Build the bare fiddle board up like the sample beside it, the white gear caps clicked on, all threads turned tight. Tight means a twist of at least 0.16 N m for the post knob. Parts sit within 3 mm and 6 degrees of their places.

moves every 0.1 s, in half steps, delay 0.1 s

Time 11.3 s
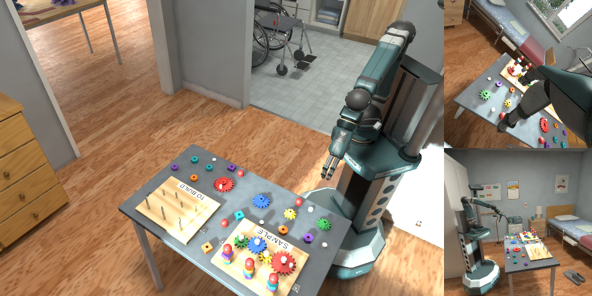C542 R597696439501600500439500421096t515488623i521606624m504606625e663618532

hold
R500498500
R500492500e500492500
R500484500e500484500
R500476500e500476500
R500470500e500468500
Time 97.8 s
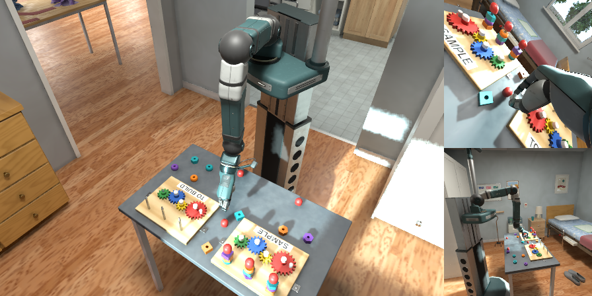C542 R501738430500600500463500407004t515535624i515563625m506545562e511597461

R386494542500528500500
R386494542500528500500
R385494544499528502500
R387494545499526502500
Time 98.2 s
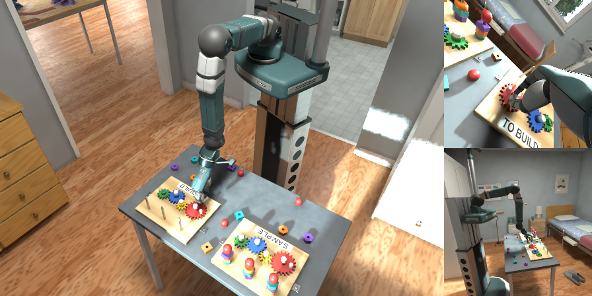C542 R478737439501600500444500417004t515535624i515563625m506545562e496596469

R387494545502526501500
R387494545502526501500
R388494543500524500500
R397498540499520502500
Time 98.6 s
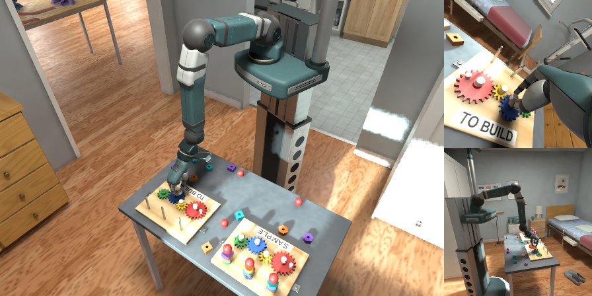C542 R454736447501600500430500429004t515535624i515563625m506545562e483596479

R413504534499516502500
R444512524500512500500
R470518513
R488514508
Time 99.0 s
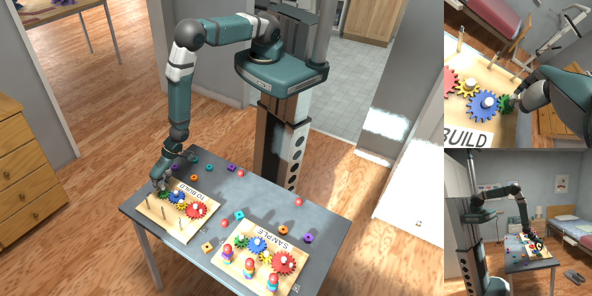C542 R439737452501600500422500437004t515535624i515563625m506545562e476598486

hold
hold
hold
R504502502
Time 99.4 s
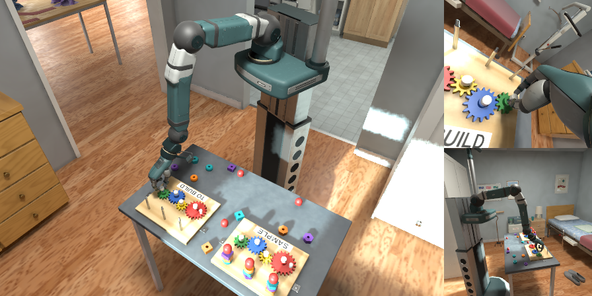C542 R438738453500600500422500437004t515535624i515563625m506545562e475600487

R506504502
R506504502
R502504501
R500508500
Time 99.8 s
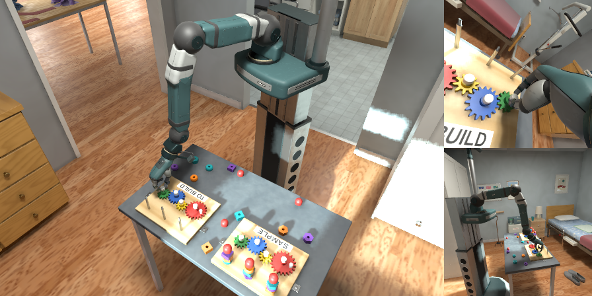C542 R439739453500600500422500437004t515535624i515563625m506545562e475600487

R500510500
R500510500
R500508500
R500506500
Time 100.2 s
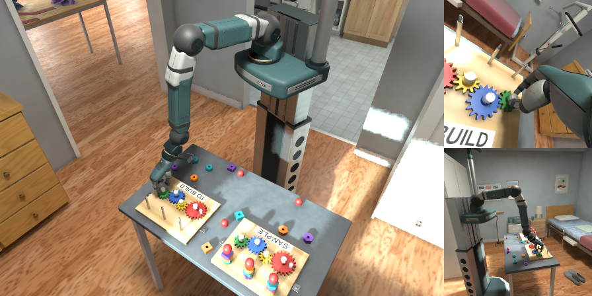C542 R439741453500600500422500437004t515535624i515563625m506545562e475602487

hold
hold
Rt502509498i502490497
Rt501503500i501497500m500498504
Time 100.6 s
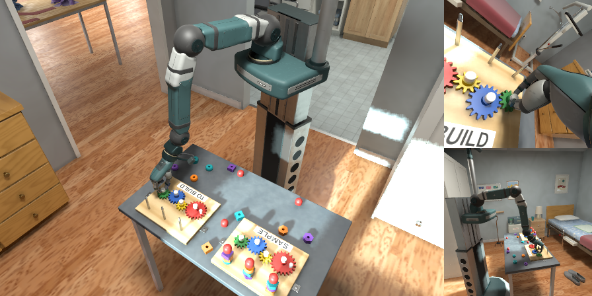C542 R439741453500600500422500437004t515535624i515563625m506545562e475603487

Rt501487503i499514503m499498523
Rt499469502i502526502m498515550
Rt499462500i504538499m498547556
Rt500464496i505529497m499563539
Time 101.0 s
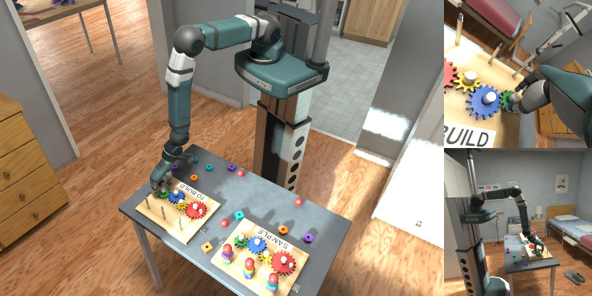C542 R439741453500600500422500437032t515516627i516581628m505546599e475603487

Ri504518497m500550515
Rm500522502
Rm500508499
hold
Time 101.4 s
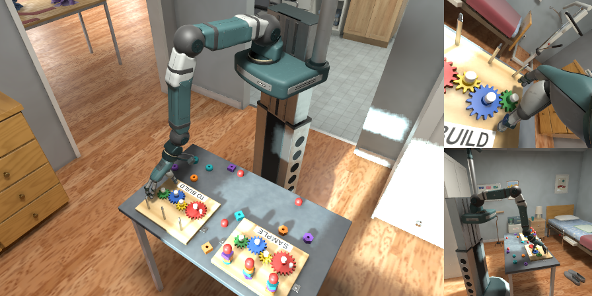C542 R439741453500600500422500437096t515488623i521604625m504604626e475603487

hold
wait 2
R500492500t500514501i500492500m500491500
R500484500t500517501i500489500m500488500
R500476500t500516501i500488500m500488500
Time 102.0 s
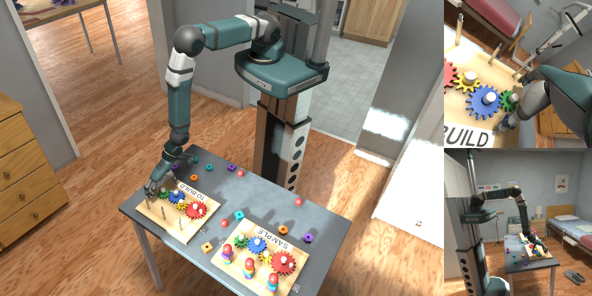C542 R439741453500600500422500437096t515490623i521602625m504605625e475602487

R501470498t500513500i500489500m500488500
R507458490500498500500t500507500i500495500m500488500
R515450480498496499500t500506500i500495500m500490500
R528456466496494498500i500495500m500495500
